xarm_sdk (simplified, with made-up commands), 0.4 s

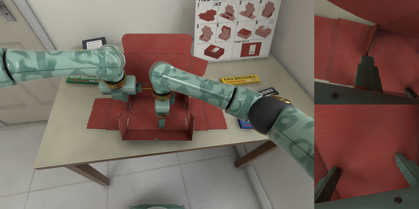R 486 -17 15, 0 0 -100, 100 1 0, 99. L 511 123 78, 18 -2 -98, -1 -100 2, 0. Base. Head 0 55. Camera 155 0 544, 58 0 -82, 0 -100 0
right.set_servo_cartesian([485.9, -16.8, 14.8, 180.0, 0.1, 90.3])
right.set_gripper_position(762)
left.set_servo_cartesian([510.6, 123.4, 77.8, 179.0, -10.2, -0.4])
left.set_gripper_position(0)
base.move(0.0, 0.0, 0.0)
head.move(0.0, 54.9)

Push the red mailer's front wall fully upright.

right.set_servo_cartesian([476.8, -25.6, 74.9, 180.1, 0.1, 90.1])
right.set_gripper_position(744)
left.set_servo_cartesian([514.4, 124.9, 70.2, 179.2, -9.9, -0.4])
left.set_gripper_position(3)
base.move(0.1, 0.0, 0.0)
head.move(0.2, 55.0)
